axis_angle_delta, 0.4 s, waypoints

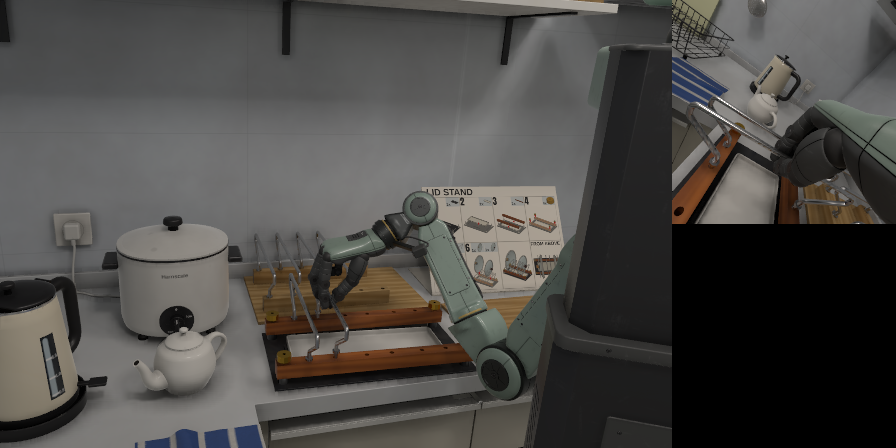R 233 495 134, -13 27 -95, -39 87 30, 0, tips 20 50 148, 31 61 150, 8 60 148, -13 52 67. Base. Camera -761 240 619, 93 23 -30, 25 -97 5

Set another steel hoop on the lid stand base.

position: 0.0 0.0 0.0; gripper: 0.5; thumb: -0.1 -0.8 0.0; index: 0.1 0.9 0.0; middle: 0.0 1.0 0.1; ring: 0.0 -0.3 0.6
base: 0.0 0.0 0.0
